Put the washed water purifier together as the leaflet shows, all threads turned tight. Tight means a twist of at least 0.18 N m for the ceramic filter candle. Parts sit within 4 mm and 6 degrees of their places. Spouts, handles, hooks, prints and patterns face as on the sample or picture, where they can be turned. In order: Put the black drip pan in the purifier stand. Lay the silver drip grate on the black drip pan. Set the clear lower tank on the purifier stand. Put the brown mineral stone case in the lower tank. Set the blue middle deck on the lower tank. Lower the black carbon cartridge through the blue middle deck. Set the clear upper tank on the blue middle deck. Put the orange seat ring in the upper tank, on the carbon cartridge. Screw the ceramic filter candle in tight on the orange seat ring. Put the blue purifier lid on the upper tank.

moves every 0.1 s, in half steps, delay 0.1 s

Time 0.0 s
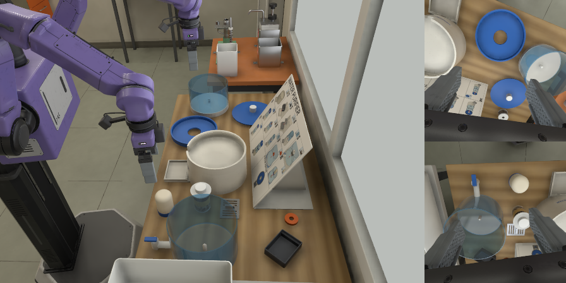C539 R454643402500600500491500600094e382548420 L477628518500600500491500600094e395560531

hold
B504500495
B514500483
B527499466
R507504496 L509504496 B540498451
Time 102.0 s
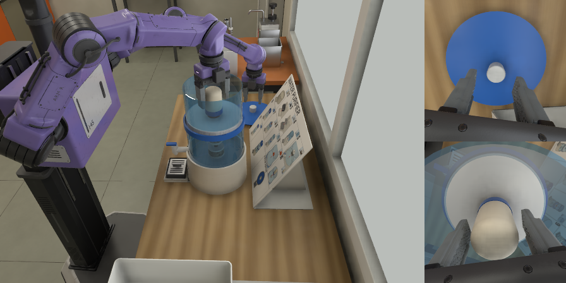C539 R494635463500600500584500554074e427562416 L536694553500600500595500468053e459604558

R500498500500410500500
R499498498500378500500e526514456
R499498498500364500500
R499498498500362500500
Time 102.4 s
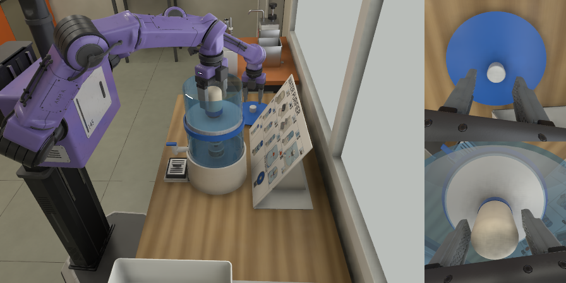C539 R494634463500600500557500582074e429564412 L536694553500600500595500468053e459604558

R500498500500360500500e532526455
R500498500500360500500
R500498500500360500500
R499500498500360500500e532536462
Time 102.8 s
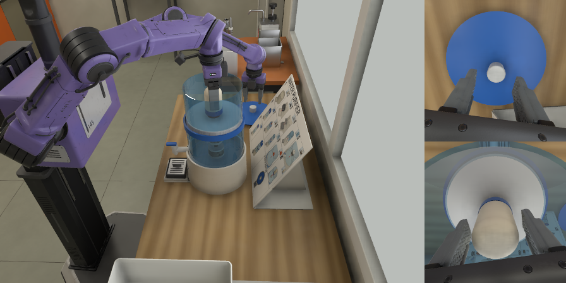C539 R494634463500600500481500598074e434568405 L536694553500600500595500468053e459604558

R499500498500360500500
R500500500500360500500
R500500500500358500500e532544472
R500500500500360500500
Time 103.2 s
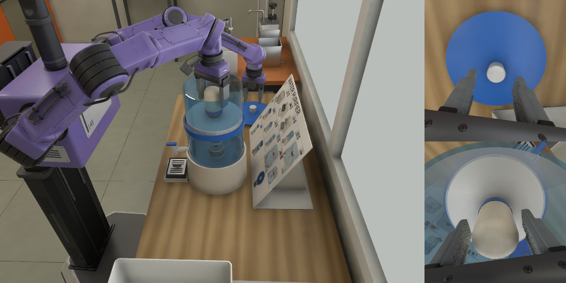C539 R494634463500600500416500554074e439573399 L536694553500600500595500468053e459604558

R500500500500360500500
R502500499500360500500e527550480
R500500500500360500500
R500500500500360500500
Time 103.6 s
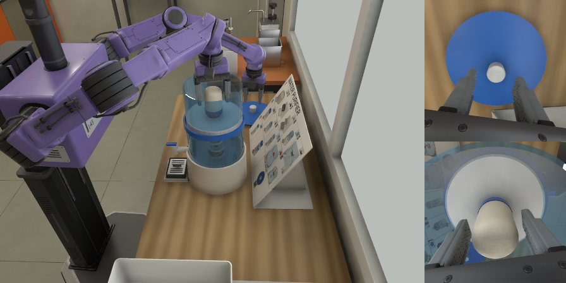C539 R494634463500600500406500466074e445583394 L536694553500600500595500468053e459604558

R500500500500360500500e524554489
R500500500500360500500
R500500500500360500500
R500500500500360500500e518552498
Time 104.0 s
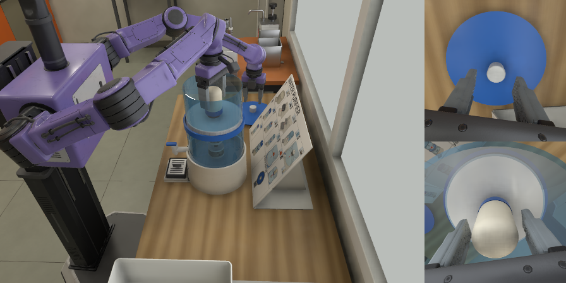C539 R494634463500600500450500413074e448590393 L536694553500600500595500468053e459604558

R500502500500358500500
R500502500500358500500e517556503
R500500500500366500500
R500500500500406500500
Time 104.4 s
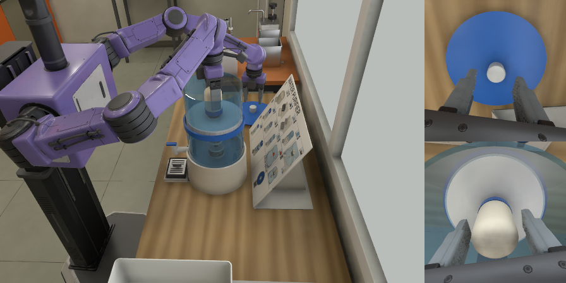C539 R494634463500600500529500404074e451598393 L536694553500600500595500468053e459604558

R499500498500448500500
hold
hold
R500500500
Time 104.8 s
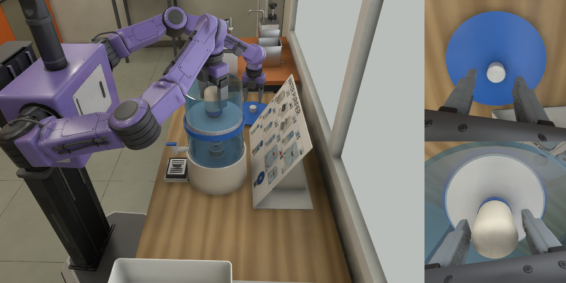C539 R494634463500600500566500425074e452602394 L536694553500600500595500468053e459604558

hold
R500500500500502500460
R500500500500502500460
R500500500500500500460
R500500500500500500490
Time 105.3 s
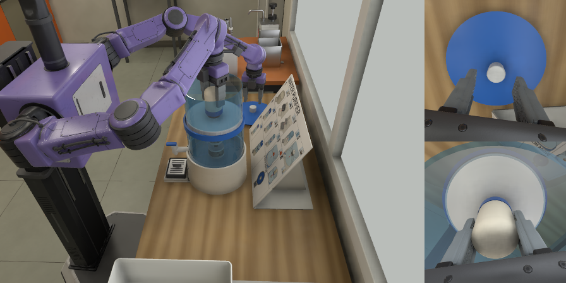C539 R494634463500600500566500424053e452602394 L536694553500600500595500468053e459604558

R500500500500524500490e499498498
R500500500500568500490
R500502500500608500500e490466492
R500502500500630500500
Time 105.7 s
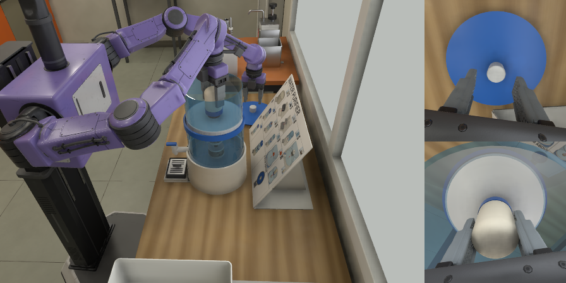C539 R494634463500600500556500417054e452601394 L536694553500600500595500468053e459604558

R500504500500638500500e485452495
R500504500500640500500
R500504500500640500500e481452500
R500506500500640500500
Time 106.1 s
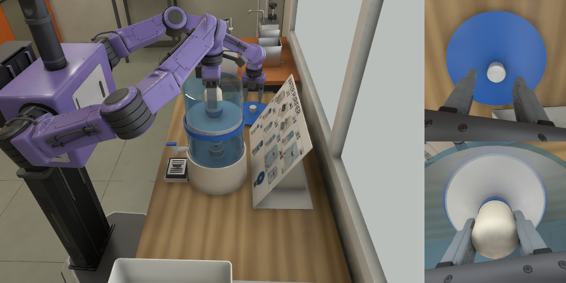C539 R494634463500600500482500402054e450593393 L536694553500600500595500468053e459604558

R500506500500640500500e480454506
R500506500500640500500
R500506500500642500500e477456513
R500506500500642500500
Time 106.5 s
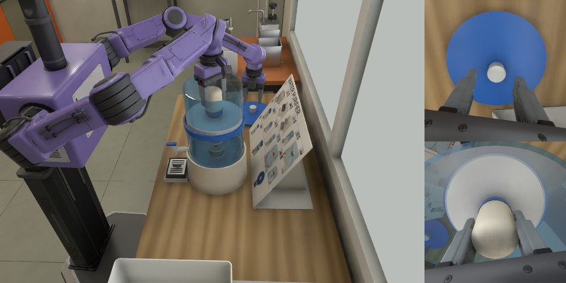C539 R494634463500600500417500445054e446585394 L536694553500600500595500468053e459604558

R500506500500640500500
R500506500500640500500e474456522
R500506500500640500500
R500506500500640500500e474462526
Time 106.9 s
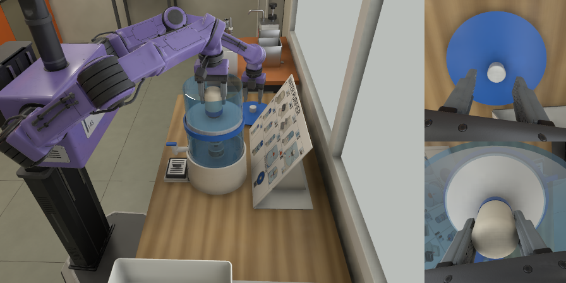C539 R494634463500600500402500522054e442577397 L536694553500600500595500468053e459604558

R500506500500640500500
R500506500500640500500
R500506500500642500500e469466537
R500504500500642500500
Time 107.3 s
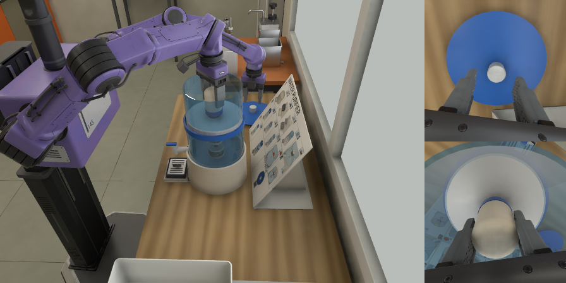C539 R494634463500600500449500586054e437570402 L536694553500600500595500468053e459604558

R500504500500640500500
R500504500500640500500e470474541
R500502500500640500500
R498502501500640500500
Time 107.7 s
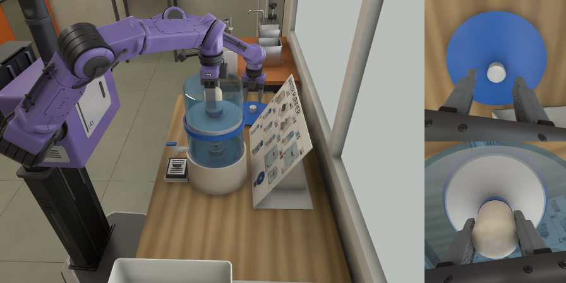C539 R494634463500600500537500593054e430564410 L536694553500600500595500468053e459604558

R498502501500616500500
R498502501500574500500
hold
hold
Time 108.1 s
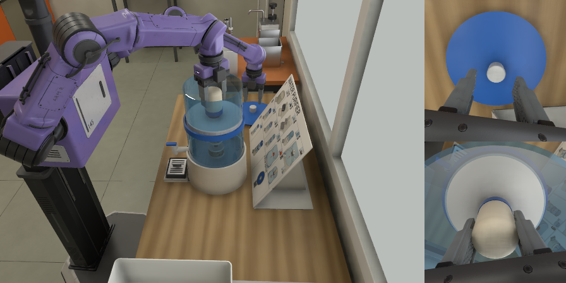C539 R494634463500600500582500557054e427562416 L536694553500600500595500468053e459604558

hold
hold
R500500500500498500521
hold
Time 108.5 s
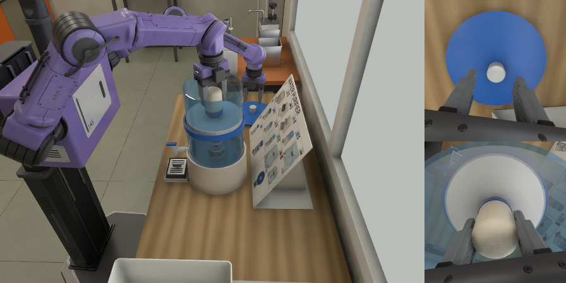C539 R494634463500600500585500553054e426562416 L536694553500600500595500468053e459604558

hold
R500500500
R500500500502492499500
R500500500500456500500
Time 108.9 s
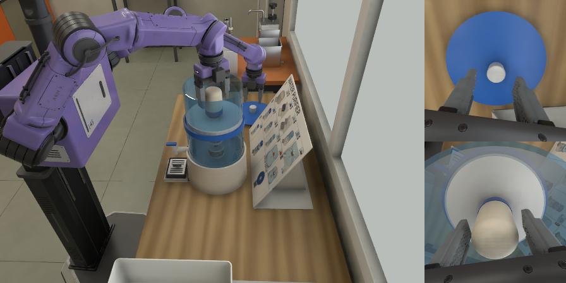C539 R494634463500600500584500554075e427562416 L536694553500600500595500468053e459604558

R500500500500412500500e522512464
R499500498500378500500
R501500497500364500500
R501498497500360500500
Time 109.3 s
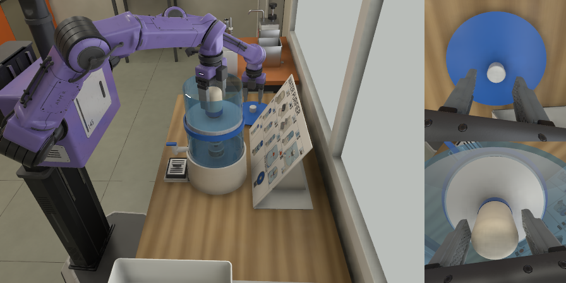C539 R494634463500600500549500587075e429564412 L536694553500600500595500468053e459604558

R500498500500360500500e534528456
R500498500500360500500
R500500500500360500500
R501500497500360500500e534538464
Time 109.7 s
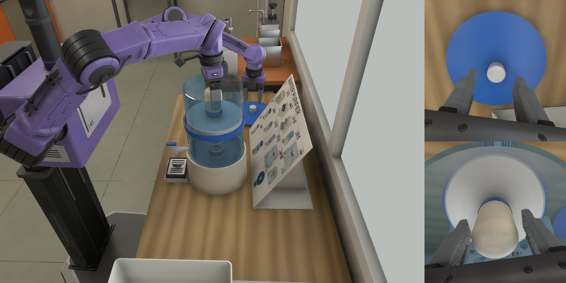C539 R494634463500600500461500592075e436569403 L536694553500600500595500468053e459604558

R500500500500360500500
R500500500500360500500
R500500500500360500500e530544473
R500500500500360500500
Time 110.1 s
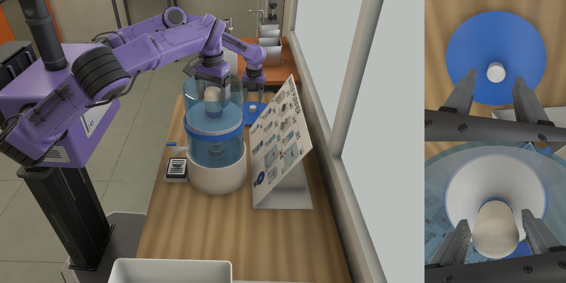C539 R494634463500600500411500545075e440574399 L536694553500600500595500468053e459604558

R500500500500360500500e530550476
R500500500500360500500
R500500500499360498500
R499500498499360498500e523550485
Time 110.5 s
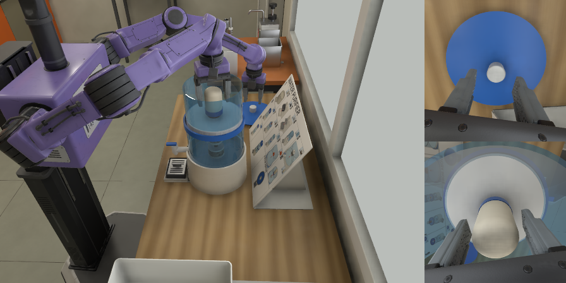C539 R494634463500600500410500457075e445583394 L536694553500600500595500468053e459604558

R499500498500360500500
R500500500500360500500
R500500500500360500500e521554496
R500502500500360500500
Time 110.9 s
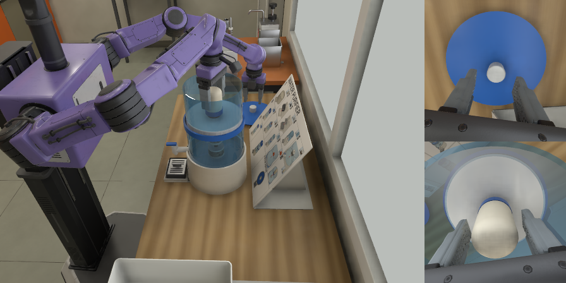C539 R494634463500600500459500409075e448589393 L536694553500600500595500468053e459604558

R500502500500358500500
R500502500500358500500e517554503
R500500500500366500500
R500500500500404500500
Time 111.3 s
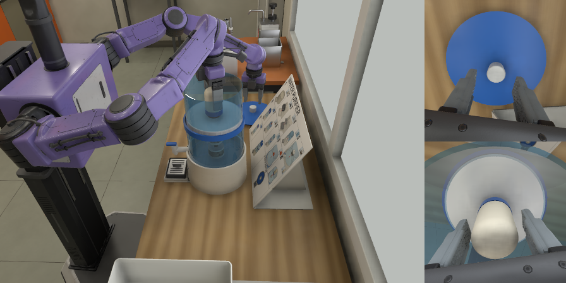C539 R494634463500600500538500408075e451598393 L536694553500600500595500468053e459604558

hold
hold
hold
hold
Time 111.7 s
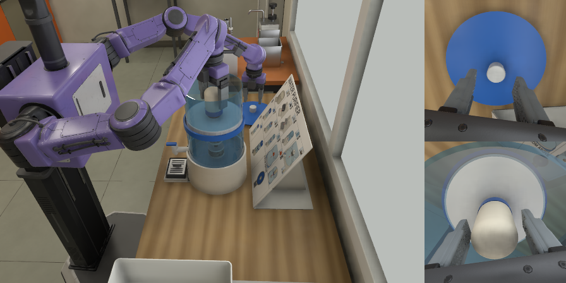C539 R494634463500600500566500425075e452603394 L536694553500600500595500468053e459604558

R499500498500500500460
R499500498500500500460
R500500500500500500460
R500500500500500500490
R500500500500508500490
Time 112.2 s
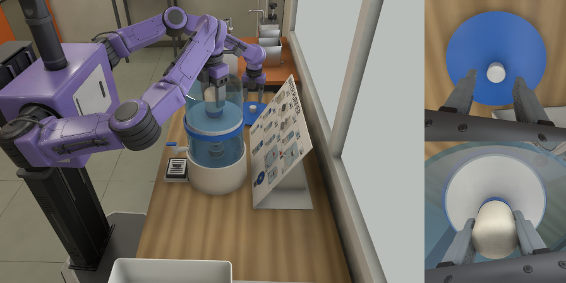C539 R494634463500600500566500425053e452603393 L536694553500600500595500468053e459604558

R500500500500546500490e496488498
R500502500500588500500
R500502500500622500500e489460495
R500502500500636500500
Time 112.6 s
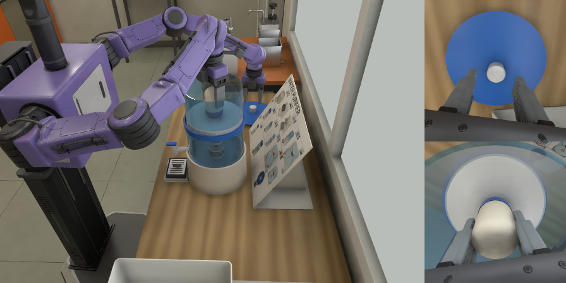C539 R494634463500600500549500413053e452601393 L536694553500600500595500468053e459604558

R500504500500640500500e484452498
R500504500500640500500
R498504501500640500500e482456502
R498506501500640500500
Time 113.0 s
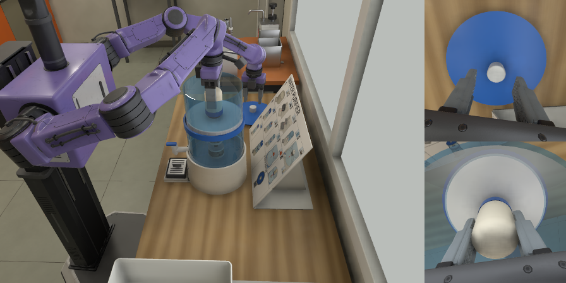C539 R494634463500600500473500404053e449592393 L536694553500600500595500468053e459604558

R498506501500640500500
R498506501500640500500e477452513
R498506501500640500500
R499506503500640500500e476456518
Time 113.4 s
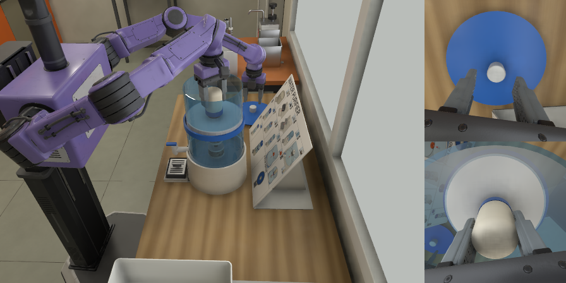C539 R494634463500600500407500462053e445582395 L536694553500600500595500468053e459604558

R499506503500642500500
R499506503500642500500e474458522
R499506503500640500500
R499506503500640500500
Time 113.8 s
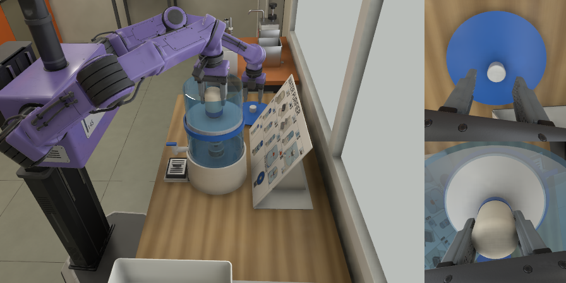C539 R494634463500600500409500542053e440575398 L536694553500600500595500468053e459604558

R499504503500640500500e470462531
R499504503500640500500
R499504503500640500500
R499504503500640500500e469470540
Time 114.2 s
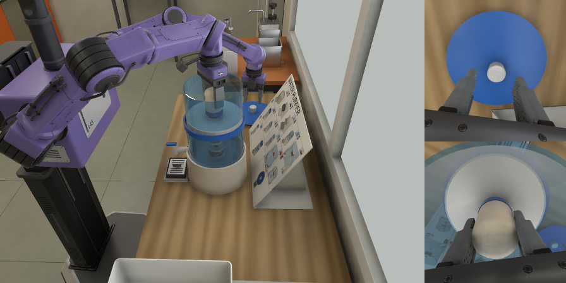C539 R494635463500600500467500594053e435568404 L536694553500600500595500468053e459604558

R499504503500640500500
R499504503500640500500
R499502503500640500500
R499502503500634500500e471482543
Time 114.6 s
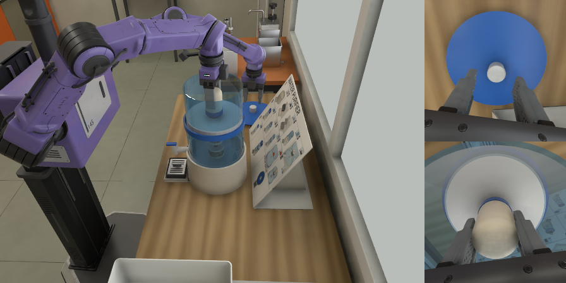C539 R494635463500600500536500593053e431565409 L536694553500600500595500468053e459604558

R499500503500596500500
R498500501500552500500
hold
hold
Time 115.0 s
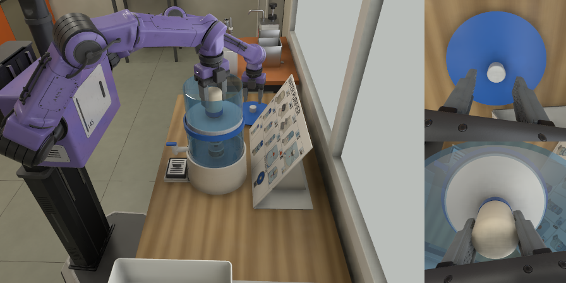C539 R494635463500600500583500556053e427562415 L536694553500600500595500468053e459604558

hold
R498500501500500500500
R498500501500500500521
hold
hold
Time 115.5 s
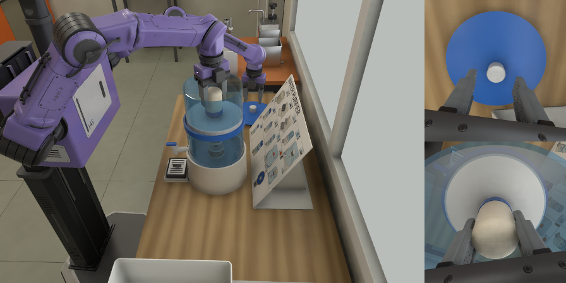C539 R494635463500600500584500554061e427562415 L536694553500600500595500468053e459604558

hold
R502500499500476500500
R501500497500434500500
R499500498500392500500
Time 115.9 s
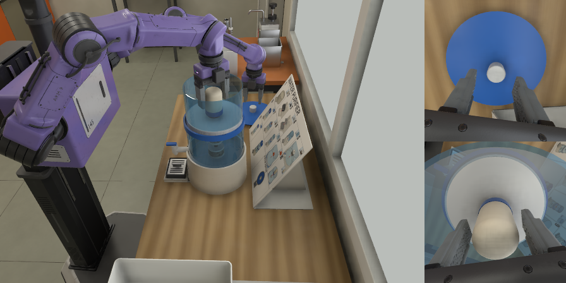C539 R494635463500600500583500556074e427562415 L536694553500600500595500468053e459604558

R499500498500370500500e528520455
R500500500500362500500
R502500499500360500500
R502498499500360500500e534530456
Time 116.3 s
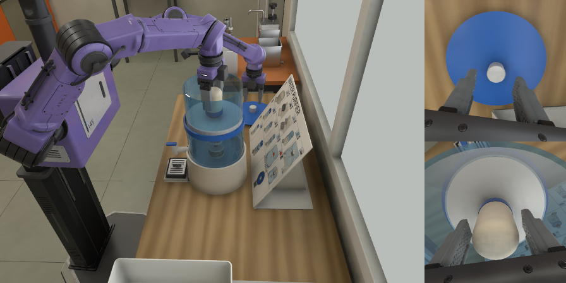C539 R494635463500600500531500595074e431565409 L536694553500600500595500468053e459604558

R500498500500360500500
R500500500500360500500
R500500500500360500500e532538465
R500500500500358500500
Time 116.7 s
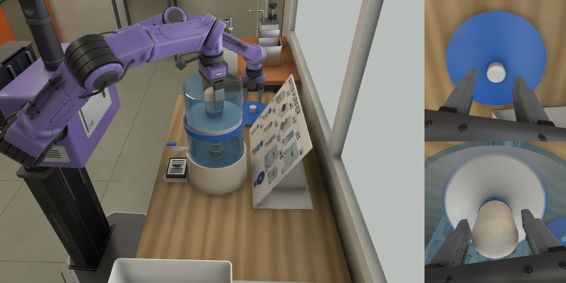C539 R494634463500600500452500588074e437570402 L536694553500600500595500468053e459604558

R500500500500360500500
R501500497500360500500e529544471
R499500498500360500500
R499500498500360500500e528550477
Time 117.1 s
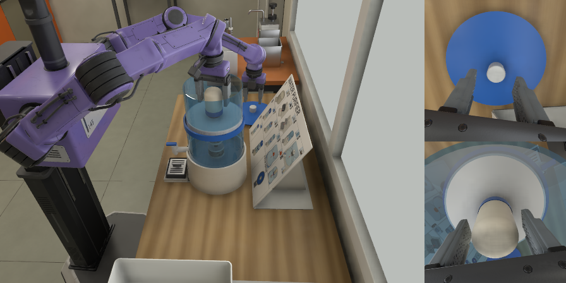C539 R494635463500600500403500526074e442577397 L536694553500600500595500468053e459604558

R500502500500360500500
R500502500500360500500
R500500500500360500500e523552487
R500500500500360500500
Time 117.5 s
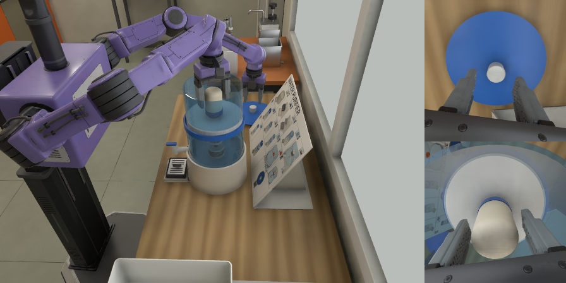C539 R494635463500600500414500448074e446585394 L536694553500600500595500468053e459604558

R500500500500360500500
R502500499500360500500e519554497
R500500500500358500500
R500500500500358500500
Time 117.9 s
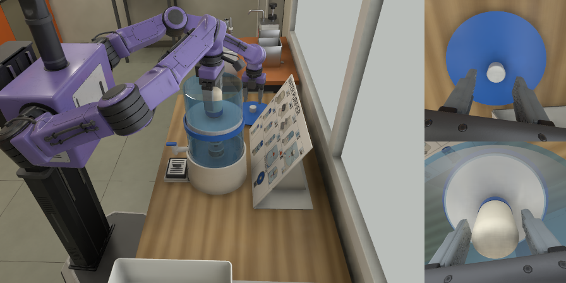C539 R494634463500600500488500401074e450595393 L536694553500600500595500468053e459604558

R500502500500360500500e515556505
R500502500500384500500
R500502500500428500500
hold
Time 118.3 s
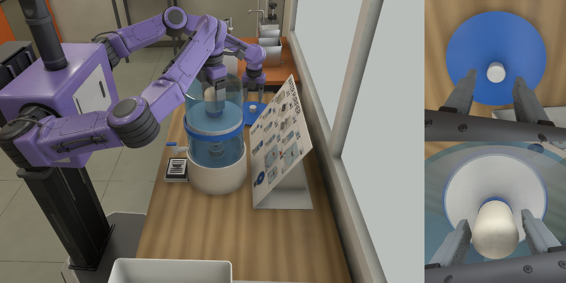C539 R494635463500600500554500416074e452602394 L536694553500600500595500468053e459604558

R499500498500490500500
hold
hold
R500498500
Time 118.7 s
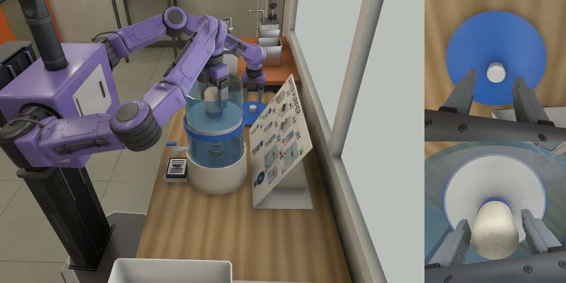C539 R494635463500600500566500425074e453603394 L536694553500600500595500468053e459604558

R500498500500502500460
R500498500500502500460
R498500501500500500460
R500500500500500500490
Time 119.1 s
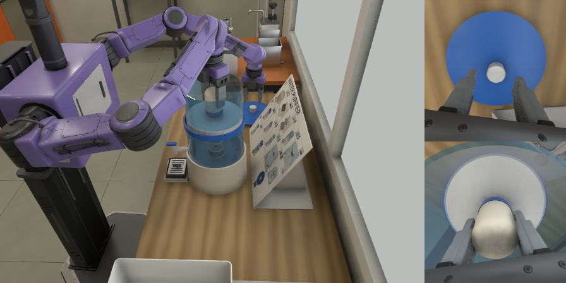C539 R494635463500600500565500424053e453603394 L536694553500600500595500468053e459604558

R500500500500508500490 L500504500
R500500500500546500490 L500522500
R500500500502588499500e493470493 L501544497
R500500500502622499500 L501560497
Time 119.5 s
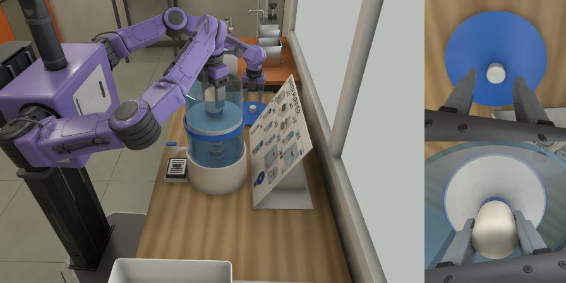C539 R494635463500600500555500417053e452602394 L536696553500600500595500468053e460605558

R500502500500636500500e485452495 L502560499
R500502500500640500500 L500542500
R498502501500642500500e483452499
R498504501500642500500
